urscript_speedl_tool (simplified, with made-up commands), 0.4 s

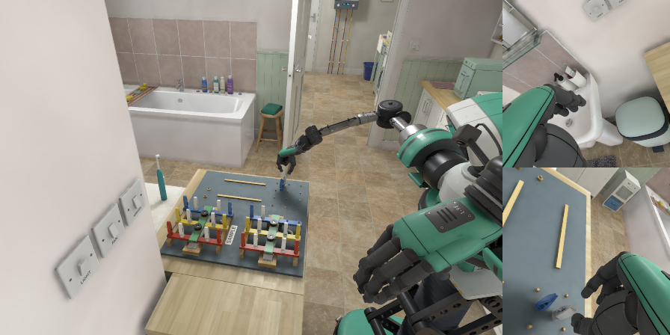R 156 733 1139, 0 100 0, -85 0 52, 11, tips 15 29 124, 15 66 125, 6 44 74, -10 40 66, -21 39 59. L 211 349 276, 0 100 0, 100 0 9, 96, tips 15 12 123, 21 -106 124, 4 -106 125, -13 -107 122, -28 -104 102. Base. Camera 831, 0 53 85, 100 -1 0

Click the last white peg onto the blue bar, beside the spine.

right: speedl(in_tool([0.001, -0.002, 0.052, 0.00, 0.00, -0.04]), a=5)
right: rq_move(226)
right: set_thumb([0.000, 0.000, 0.000])
right: set_index([0.000, 0.000, 0.000])
right: set_middle([0.000, 0.000, 0.000])
right: set_ring([0.000, 0.000, 0.000])
right: set_little([0.000, 0.000, 0.000])
left: speedl(in_tool([0.000, 0.000, 0.000, 0.00, 0.00, 0.00]), a=5)
left: rq_move(0)
left: set_thumb([0.000, 0.000, 0.000])
left: set_index([0.000, 0.000, 0.000])
left: set_middle([0.000, 0.000, 0.000])
left: set_ring([0.000, 0.000, 0.000])
left: set_little([0.000, 0.000, 0.000])
set_base([0.000, 0.000, 0.000])
